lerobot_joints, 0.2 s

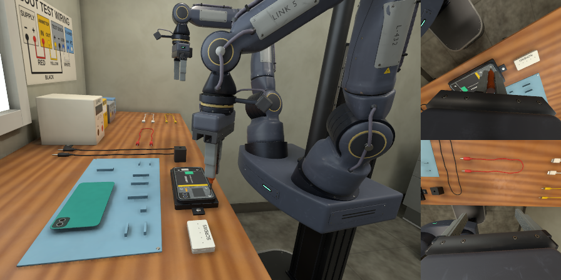R joints -5 -1 -13 91 -20 88 -8, 362 -361 1070, 0 0 -100, 0 -100 0, 110. L joints -27 19 -16 113 -18 54 -18, 393 165 900, 0 0 -100, 65 76 0, 13. Torso joints 437. Camera 550 571 1085, -33 -90 -27, -94 32 7
{"right_j1.pos": -5.1, "right_j2.pos": -1.4, "right_j3.pos": -13.1, "right_j4.pos": 90.8, "right_j5.pos": -20.2, "right_j6.pos": 87.8, "right_j7.pos": -7.8, "right_grip.pos": 100, "left_j1.pos": -27.1, "left_j2.pos": 19.2, "left_j3.pos": -16.3, "left_j4.pos": 112.6, "left_j5.pos": -17.7, "left_j6.pos": 54.5, "left_j7.pos": -17.6, "left_grip.pos": 12, "t1.pos": 437.2}

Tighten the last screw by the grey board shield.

{"right_j1.pos": -5.1, "right_j2.pos": -1.4, "right_j3.pos": -13.1, "right_j4.pos": 90.7, "right_j5.pos": -20.2, "right_j6.pos": 87.9, "right_j7.pos": -7.8, "right_grip.pos": 100, "left_j1.pos": -21.8, "left_j2.pos": 18.7, "left_j3.pos": -10.0, "left_j4.pos": 112.6, "left_j5.pos": -20.0, "left_j6.pos": 55.0, "left_j7.pos": -47.0, "left_grip.pos": 0, "t1.pos": 437.2}
